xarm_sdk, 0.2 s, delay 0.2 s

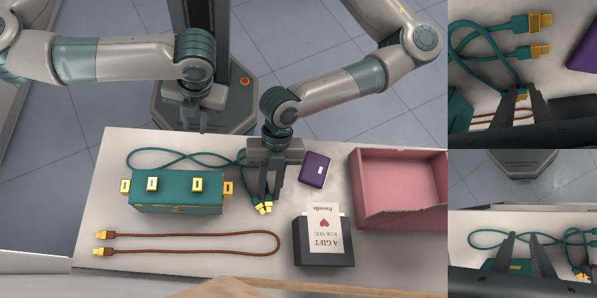R 517 67 919, 2 -9 -100, 15 99 -9, 29. L 649 266 817, 49 4 -87, -7 100 0, 26. Camera 849 167 1594, -38 -3 -93, -7 100 -1
right.set_servo_cartesian([517.0, 67.3, 919.0, -175.1, 2.0, 171.7])
right.set_gripper_position(195)
left.set_servo_cartesian([649.1, 266.3, 817.2, 179.8, 29.7, -176.4])
left.set_gripper_position(172)

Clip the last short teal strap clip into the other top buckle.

right.set_servo_cartesian([519.8, 69.9, 917.5, -175.1, 2.5, 172.7])
left.set_servo_cartesian([648.5, 267.4, 820.5, 179.9, 29.2, -175.6])
left.set_gripper_position(0)
